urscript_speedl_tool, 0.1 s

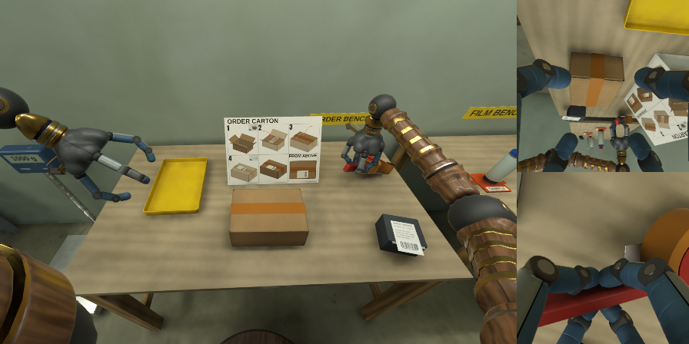R 427 630 667, 2 100 1, 94 -1 -35, 16, tips 0 -17 174, 12 -6 173, -13 18 174, -23 8 178. L -343 427 414, 59 80 11, -68 42 60, 99, tips 0 60 179, 60 0 179, 0 -59 179, -60 0 179. Base. Head 9 45. Camera 731, 0 71 71, 100 0 0

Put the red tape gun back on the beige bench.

speedl(in_tool([0.004, -0.006, 0.146, 0.02, -0.02, 0.04]), a=5) # right
rq_move(254) # right
set_thumb([0.000, 0.000, 0.000]) # right
set_index([0.000, 0.000, 0.000]) # right
set_middle([-0.006, -0.001, 0.009]) # right
set_ring([0.000, 0.000, 0.000]) # right
speedl(in_tool([0.000, 0.000, 0.000, 0.00, 0.00, 0.00]), a=5) # left
rq_move(125) # left
set_thumb([0.000, 0.000, 0.000]) # left
set_index([0.000, 0.000, 0.000]) # left
set_middle([0.000, 0.000, 0.000]) # left
set_ring([0.000, 0.000, 0.000]) # left
set_base([0.000, 0.000, 0.00])
set_head([0.00, 0.00])
